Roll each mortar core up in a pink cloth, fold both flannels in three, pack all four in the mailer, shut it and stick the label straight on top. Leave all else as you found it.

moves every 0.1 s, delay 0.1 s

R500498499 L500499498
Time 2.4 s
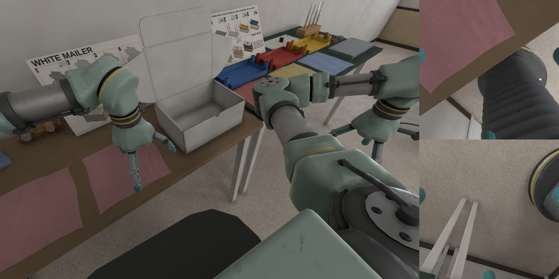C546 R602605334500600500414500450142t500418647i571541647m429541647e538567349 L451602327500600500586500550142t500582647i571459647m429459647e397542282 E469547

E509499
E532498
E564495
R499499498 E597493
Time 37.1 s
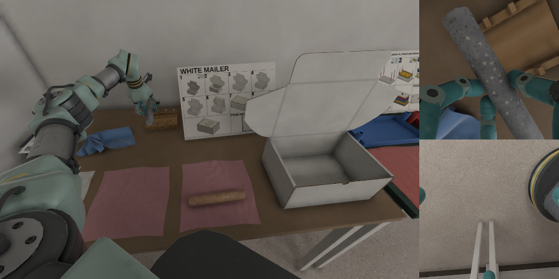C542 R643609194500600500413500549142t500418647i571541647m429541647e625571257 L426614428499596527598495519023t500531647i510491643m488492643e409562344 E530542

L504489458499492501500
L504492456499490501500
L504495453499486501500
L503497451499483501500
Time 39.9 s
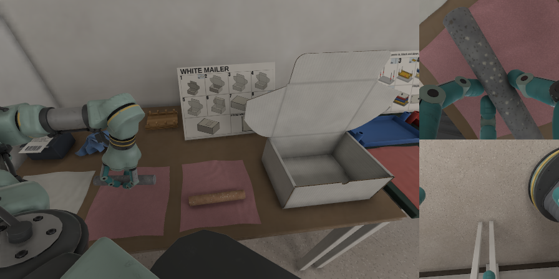C542 R643609194500600500413500549142t500418647i571541647m429541647e625571257 L432617334474596487499513599023t500531646i510491644m488492643e381558320 E530542

L502512472499494499500
L501508481
L501503489
L500500496500499500500
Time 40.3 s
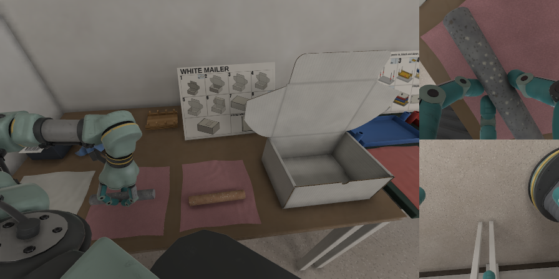C542 R643609194500600500413500549142t500418647i571541647m429541647e625571258 L433622324476596484491514599023t500531646i510491644m488492643e379558319 E530542

hold
hold
L500498499
L500499499
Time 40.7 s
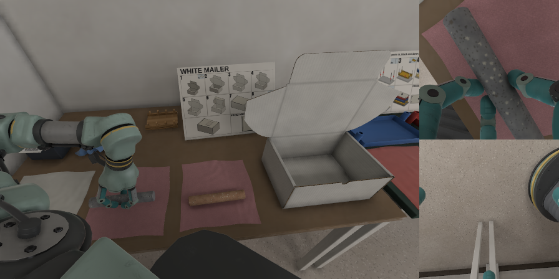C542 R643609195500600500413500549142t500418647i571541647m429541647e625571258 L433623323476596484490514599023t500531646i510491644m488492643e379558318 E530542

L500502498500501500500
L500506498
L501509497500502500500
L501511496500502500500
L501512496500502500500
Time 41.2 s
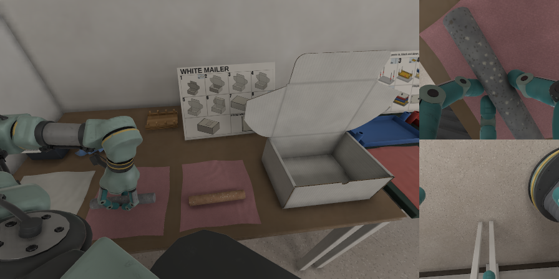C542 R643609195500600500413500549142t500418647i571541647m429541647e625571258 L433625323475596484492514599023t500531646i510491644m488492643e379559319 E530542

L500511497
L500508498
L500506499
L500504499
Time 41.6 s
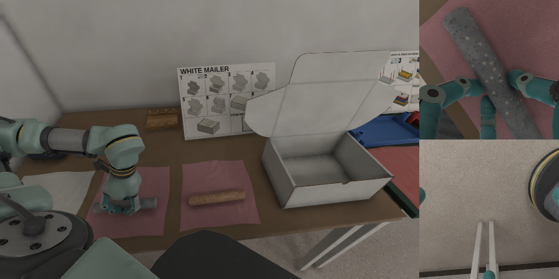C542 R643609194500600500413500549142t500418647i571541647m429541647e625571258 L434629322475596484493514599023t500531646i510491644m488492643e380560320 E530542

L500503499
L500502499
hold
hold
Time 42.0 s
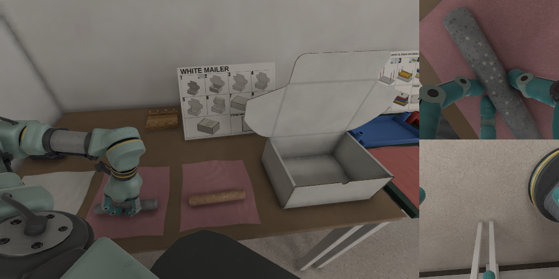C542 R643609194500600500413500549142t500418647i571541647m429541647e625571258 L434631322475596484493514599023t500531646i510491644m488492643e380561320 E530542

hold
L499499499t500484494i499506498m502506498
Lt500494498i501503499m500503499
Lt500501500i501500500m499500500
L500498499t500502500i502499500m498500500
Lt500503500i503499501m497499500
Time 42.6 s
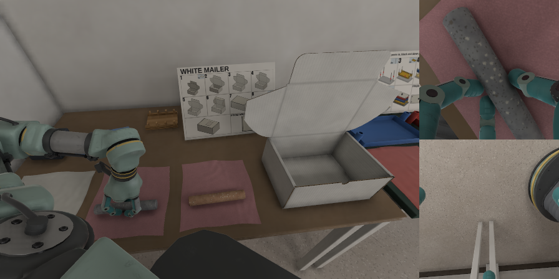C542 R643609194500600500413500549142t500418647i571541647m429541647e625571258 L433632322475596484493514599026t500533647i511491643m488490644e380561320 E530542

Lt500504500i504498501m496498500
Lt500506500i514494502m487494502
Lt500502500i514494502m487494502
Lt500498500i512495502m489495502
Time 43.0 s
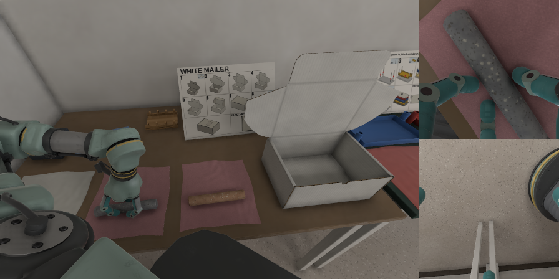C542 R643609195500600500413500549142t500418647i571541647m429541647e625571258 L434631322475596485493514599041t500538647i519487645m479487645e380561320 E530542

Lt500496500
Li504499501m497499501
Lt500498500
hold
hold
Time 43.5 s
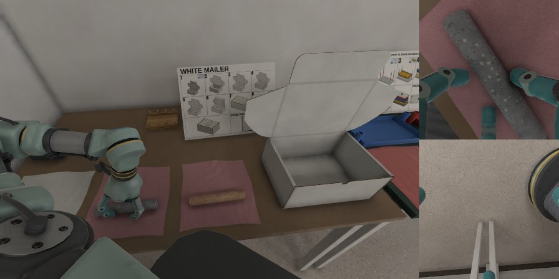C542 R643609195500600500413500549142t500418647i571541647m429541647e625571258 L434631322475596485493514599051t500534647i529483647m471483647e380561320 E530542

L500496499
L500492500
L499487500
L499483501
L499481500
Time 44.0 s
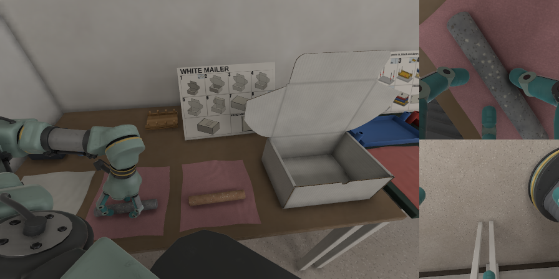C542 R643609195500600500413500549142t500418647i571541647m429541647e625571258 L434629322475596485493514599051t500534647i529483647m471483647e380560320 E530542

L498480501
L489480499500499498500
L480480498500499496500
L470482494501498493500
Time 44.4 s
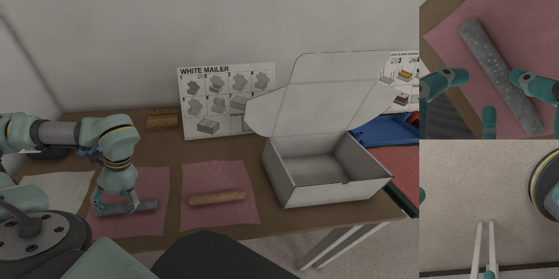C542 R643609195500600500413500549142t500418647i571541647m429541647e625571257 L432622322476596485493514599051t500534647i529483647m471483647e378558318 E530542

L467485493501497492500
L469489493501497493500
L476493495501498494500
L486496497
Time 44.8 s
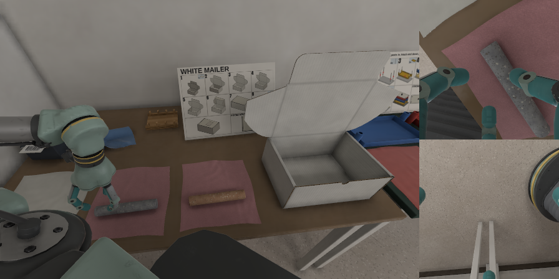C542 R643609194500600500413500550142t500418647i571541647m429541647e625571258 L421617320485598485491514599051t500534647i529483647m471483647e370545300 E530542

hold
hold
hold
hold
